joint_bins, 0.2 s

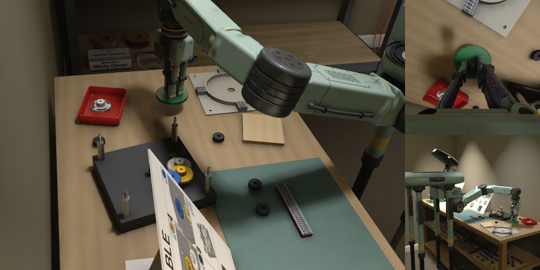R joints -17 109 87 95 72 91 74, 662 -285 65, 0 0 -100, -45 89 0, 18. Torso joints 579. Base. Camera 880 662 703, -24 -74 -63, -96 25 7

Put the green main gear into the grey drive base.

113 133 119 127 122 136 141 0 128 128 128 128
